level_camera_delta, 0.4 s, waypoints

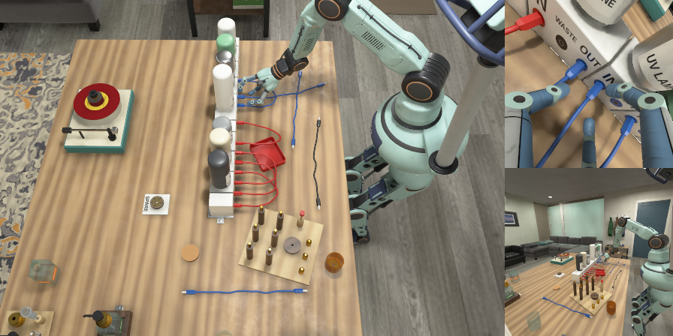R -26 1419 1154, -72 68 -13, -29 -13 95, 57, tips 0 -37 146, 29 17 147, -34 20 146. Base. Camera 1469, 0 87 50, 100 0 0

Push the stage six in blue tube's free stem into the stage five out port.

R509470507502514499495t500502501i501500500m504497500 B500500500
